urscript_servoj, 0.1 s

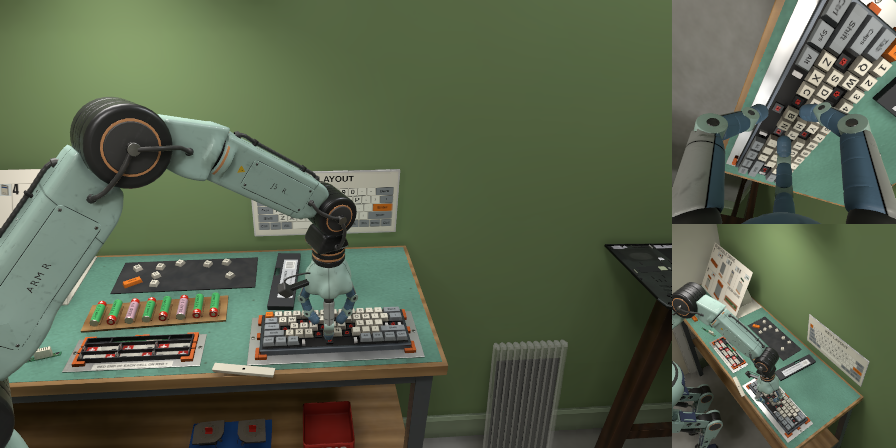R joints 47 31 89 10 53 -62, 358 -393 63, 0 0 -100, 98 17 0, 40, tips 0 -28 147, 24 14 147, -24 14 146. Torso joints 180. Base. Camera -372 -505 716, 86 11 -50, 14 -99 1
servoj([0.8133, 0.5359, 1.5578, 0.1724, 0.9278, -1.0831])
rq_move(183)
set_thumb([0.000, -0.028, 0.147])
set_index([0.024, 0.014, 0.147])
set_middle([-0.024, 0.014, 0.146])
set_torso([0.180])
set_base([0.000, 0.000, 0.0000])

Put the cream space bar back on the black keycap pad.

servoj([0.8089, 0.4686, 1.6304, 0.1733, 0.9218, -0.8794])
rq_move(163)
set_thumb([0.000, -0.034, 0.147])
set_index([0.030, 0.017, 0.147])
set_middle([-0.029, 0.017, 0.146])
